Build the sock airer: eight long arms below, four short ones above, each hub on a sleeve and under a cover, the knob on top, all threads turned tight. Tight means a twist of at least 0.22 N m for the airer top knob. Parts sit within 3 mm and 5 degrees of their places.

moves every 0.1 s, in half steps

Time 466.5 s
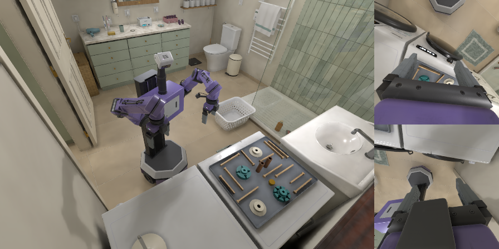C545 R472670394500600500438500422094e416658440 L541690459500600500562500579094e527661537

hold
R500496500 L500498500
R500490500e500490500 L500490500e500490500
R500480500e500480500 L500480500e500478500
R500466500e499466498 L500466500e500464500
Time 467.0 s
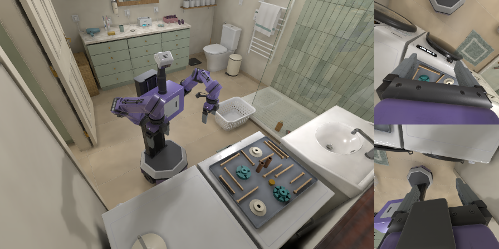C545 R472669394500600500438500422094e416656440 L541689459500600500562500579094e527660537

R500454500e500454500 L500454500e500454500
R500440500e504444503 L498440501e499448498
R501430502e511436508 L500430500e497446495
R501430502e509434509 L500430500e497444495
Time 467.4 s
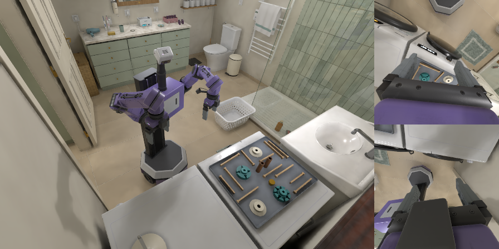C545 R472660394500600500438500422094e417648441 L541681459500600500562500579094e527653537

R501434502e504436504 L501434502e498442496
R498438501e500440500 L501440502e500440500
R498440501e500442500 L500440500e500440500
R500440500e500442500 L500440500e500442500
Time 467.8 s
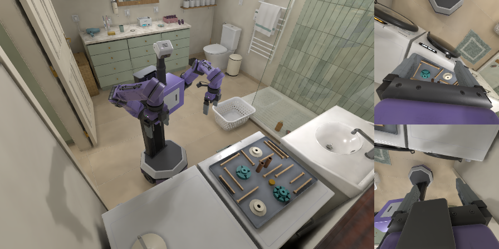C545 R472650394500600500438500422094e418639441 L541671459500600500562500579094e526644537

R500442500e500442500 L500442500e500442500
R500442500e500442500 L500442500e500442500
R500444500e497442499 L500444500e501442502
R500442500e500442500 L500442500e500440500
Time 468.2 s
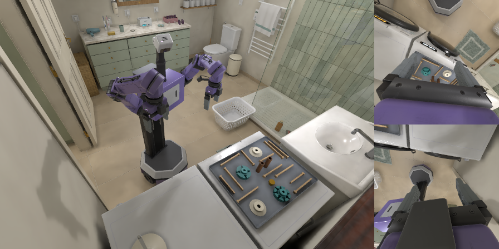C545 R472641394500600500438500422094e418630441 L541662459500600500562500579094e526635536

R500440500e500442500 L500440500e500442500
R500442500e499442498 L501442502e501440502
R501442502e499442498 L501442502e501440502
R500440500e500440500 L501440502e500442500
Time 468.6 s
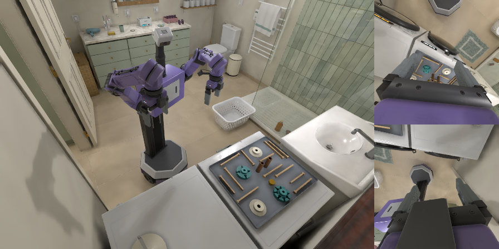C545 R472632394500600500438500422094e418620441 L541653459500600500562500579094e526625537

R500440500e500442500 L500440500e500442500
R500440500e501440502 L500440500e499442498
R500442500e500442500 L500442500e500442500
R500442500e498442501 L500442500e500442500
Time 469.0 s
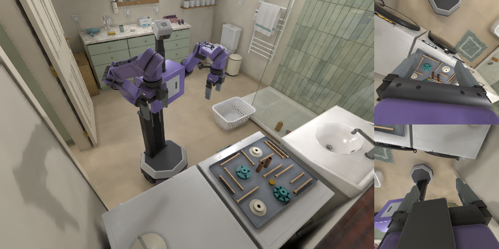C545 R472623394500600500438500422094e418611441 L541643459500600500562500579094e526616536

R501442502e497442499 L500442500e500440500
R501444502e494444496 L500444500e501438502
R501450502e489448492 L500452500e503436505
R498460501e489456492 L500460500e504446507
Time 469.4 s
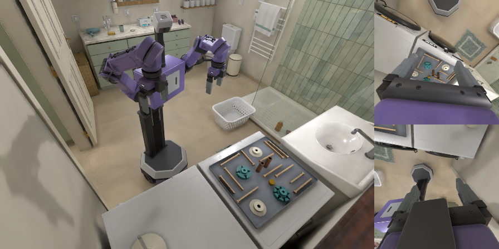C545 R472614394500600500438500422094e417602441 L541635459500600500562500579094e526607537

R500474500e493470495 L500474500e503462505
R500486500
hold
L501496502
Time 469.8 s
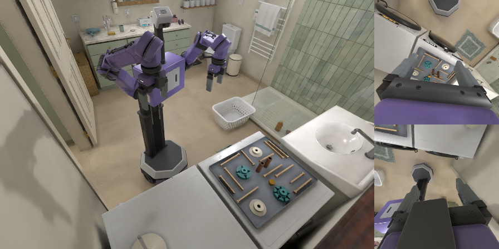C545 R472611394500600500438500422094e416599440 L541632458500600500562500579094e527602537

hold
hold
hold
hold
B500500502
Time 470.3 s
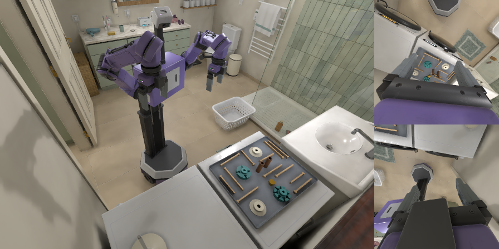C545 R472611394500600500438500422094e416599440 L541631459500600500562500579094e527602537

L500500500 B500500510
B500500517
B500500516
B502500508
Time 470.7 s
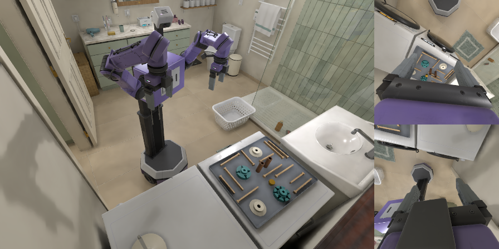C545 R478611395500600500441500419094e420599439 L544632462500600500559500581094e527602540

B510500501
B523500499
B536500499
B546500499
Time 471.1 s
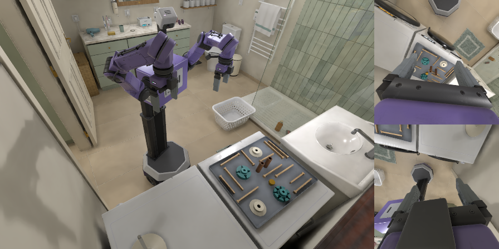C545 R485611389501600500441500419094e427599434 L552631456501600500559500581094e534602535

B555500499
B561500500
B564500500
B565500499
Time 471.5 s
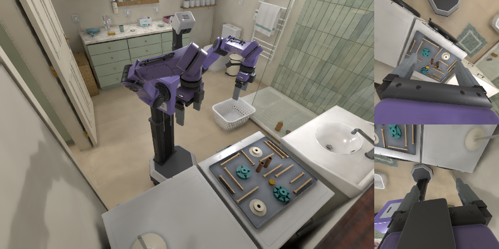C545 R508611373500600500441500419094e448599419 L575632440500600500559500581094e554602520

B563500499
B558500499
B550500500
B541500500
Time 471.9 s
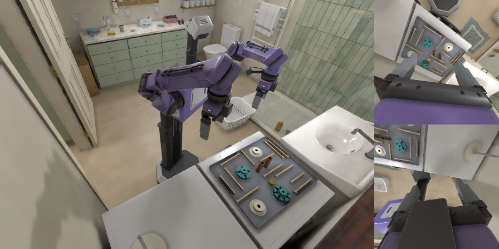C545 R528612358500600500441500419094e467599404 L594632425500600500559500581094e574602505

B529500500
B516500500
B505500499
B500500495
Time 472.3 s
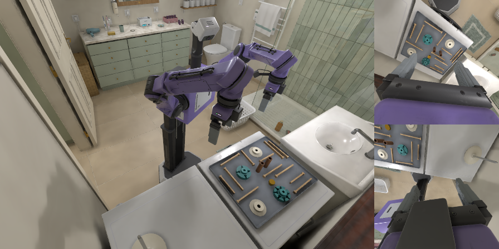C545 R532611355500600500441500420094e474599400 L598632422500600500559500581094e581602500

B499500490
B500500484
B500500478
R502502495 B500500472
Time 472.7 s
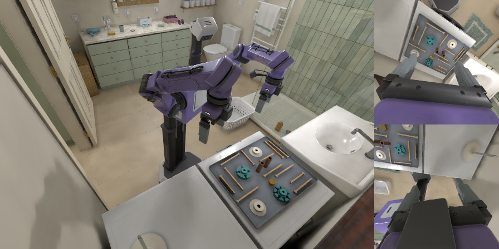C545 R524611354500600500436500423094e470599401 L594632417500600500563500577094e581602497

R497500499 L499500498 B500500466
L494498501 B500500461
B500500456
R496500502 B500500451
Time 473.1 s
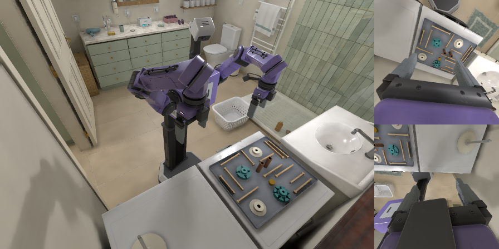C545 R505611354500600500428500431094e458599406 L582631408500600500572500569094e580602489

B500500446
R499500498 B500500442
B500500438
B500500434
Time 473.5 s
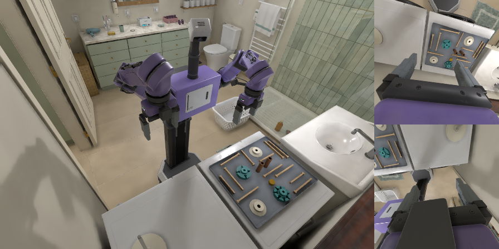C545 R479611356500600500417500445094e442599415 L564632395500600500583500555094e576602476

B500500430
L498498501 B500500427
B500500424
B500500421
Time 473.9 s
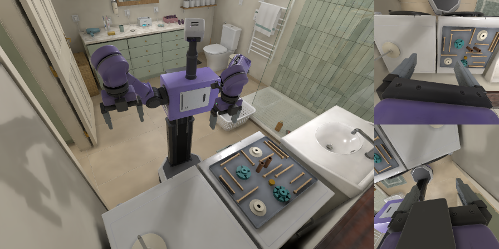C545 R447611365500600500406500465094e425599431 L539631385500600500593500536094e569602462

R499500503 B500500419
L498500501 B500500417
B500500415
B500500413
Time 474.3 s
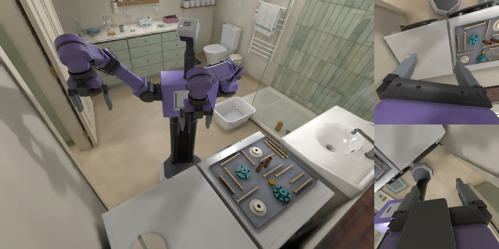C545 R415611384500600500401500489094e410599453 L509632380500600500599500511094e557602447

B500500413
B500500413
B500500413
B500500412
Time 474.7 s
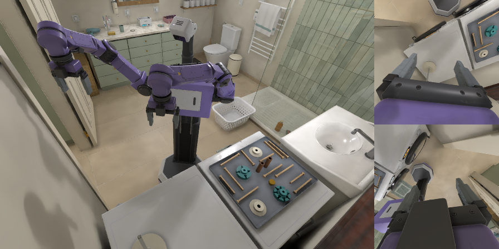C545 R387611412500600500401500515094e400599480 L477632384500600500599500485094e541602436

B500500413
B500500415
B500500417
B500500418
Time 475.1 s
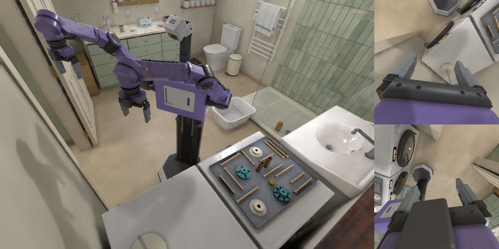C545 R368611444500600500408500539094e398599507 L448632395500600500592500461094e523602430

B500500420
B500500423
B500500427
B500500430
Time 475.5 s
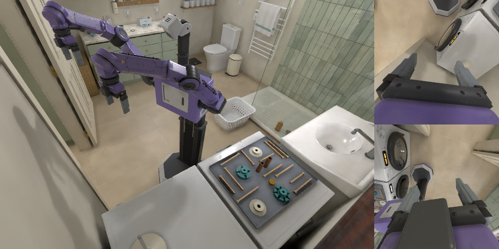C545 R359611477500600500419500559094e402599532 L425632410500600500581500441094e505602428

B500500434
B500500438
B500500442
L504500498 B500500446
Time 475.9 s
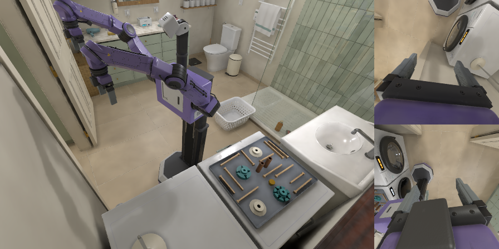C545 R357611504500600500431500573094e409599551 L410632427500600500569500428094e491602429

R501500497 B500500451
B500500456
B500500461
R501498497 B500500467
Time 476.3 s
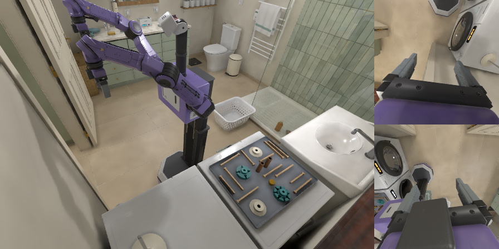C545 R358611523500600500441500581094e416599563 L401632439500600500559500419094e482602431

B500500473
L501500497 B500500478
R501500497 B500500483
R500500496 B500500489
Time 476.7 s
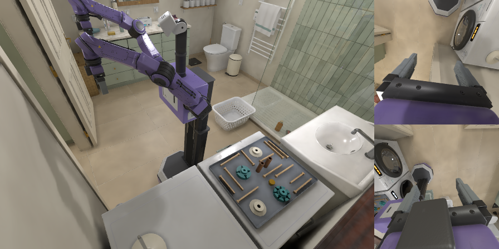C545 R359611532500600500446500584094e421599569 L398632446500600500554500416094e477602433

L501500497
hold
hold
hold
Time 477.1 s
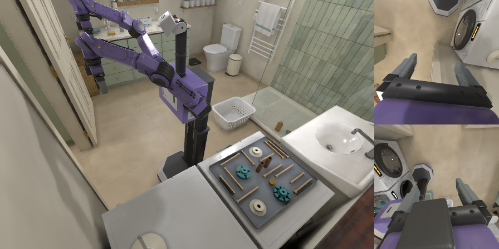C545 R359611532500600500446500584094e421599570 L397632446500600500554500416094e477602433

hold
hold
L504504491502506499500
L509508478501514497472
L518516455504526494500
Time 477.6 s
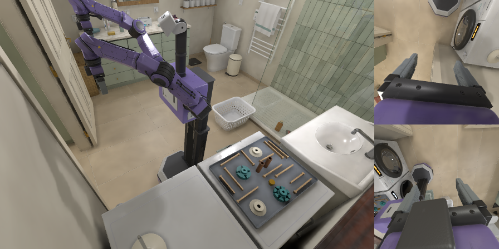C545 R359611532500600500446500584094e421599570 L398632445500600500552500414077e477602432

L527524430504540491500
L542536401506554486500
L554544376506566481500
L561550359506572477500e526520402
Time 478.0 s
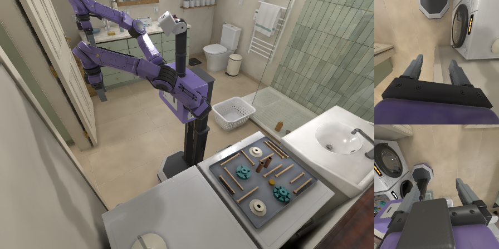C545 R359611532500600500446500584094e421599570 L403637432507600502528500404066e480602422

L566554350503574474500e525528402
L570554346500574473500e525532407
L572554345497572472500e526534413
L574554344495570471500e531532424
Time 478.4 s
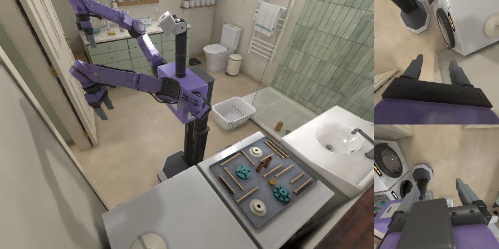C545 R359611532500600500446500584094e421599570 L413645408521598498489500401066e485606407

L573554342492568471500e534526434
L574554341489564470500e538522443
L574552341487562471500e542520445
L574552341484558472500e549526442
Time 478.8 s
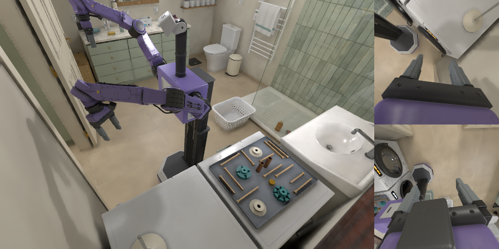C545 R359611532500600500446500584094e421599570 L424654384532593484455500411066e490610397

L574550341482556473500e554538434
L574550341480554474500e561546429
L574550341478552475500e566550431
L573550342476550479500e573558432
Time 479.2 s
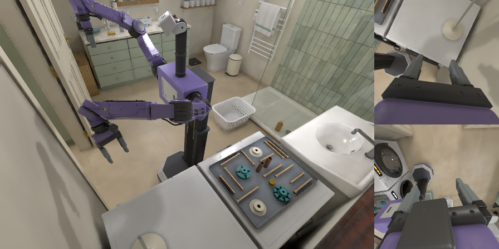C545 R359611532500600500446500584094e421599570 L436662359537586465431500428066e499616386

L573548342474546480500e576570433
L574548344472544480500e580580437
L574548344470540481500e583586442
L575550343471536483500e584584453
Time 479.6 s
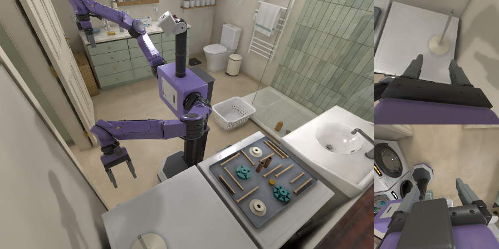C545 R359611532500600500446500584094e421599570 L447669335534577446415500447066e511628376

L574548349470532486500e582580463
L568546360473528487500
L560540380477522489500
L545532408483516493500
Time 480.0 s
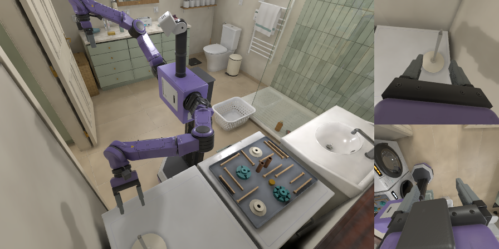C545 R360611532500600500446500584094e421599570 L457677313530566431408501460066e522639371

L530524435487510497500
L517514462
L509508482496502500500
hold
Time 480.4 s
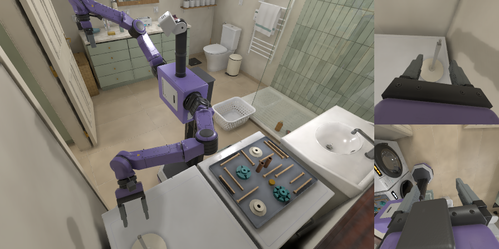C545 R359611532500600500446500584094e421599570 L461680304528562427407500464066e526642370

L501500497
hold
hold
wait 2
L500512500500498500478
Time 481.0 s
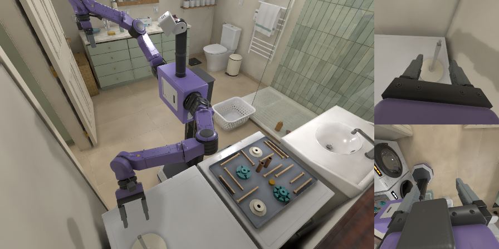C545 R359611532500600500446500584094e421599570 L461680304528562426407500464066e526642370

L499528498500496500500
L500558496500494500500
L498586492500490500500e476524497
L499612489500488500500e466534495
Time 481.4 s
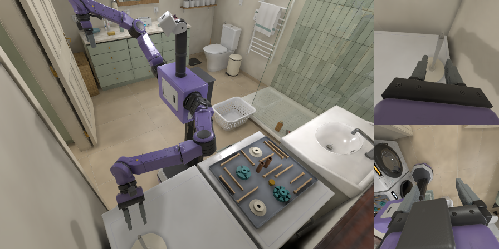C545 R359611532500600500446500584094e421599570 L461689303531562428408500461044e524643370

L500628487500486500500
L500636487500486500500
L501638488500486500500
L499638489500486500500
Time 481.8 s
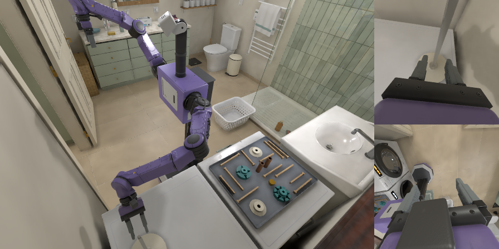C545 R359611532500600500446500584094e421599569 L461710301537562430411500453044e516649369

L501636488498486501500e436558506
L504626485498486501500e438564511
L508612480
L515592472501494502500
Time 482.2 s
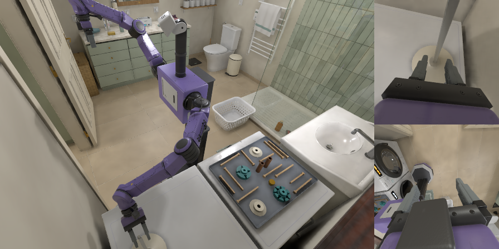C545 R359611532500600500446500584094e421599570 L462730298542561433415500447044e506658371

L522576464
L525560461
L527548460
L520536465
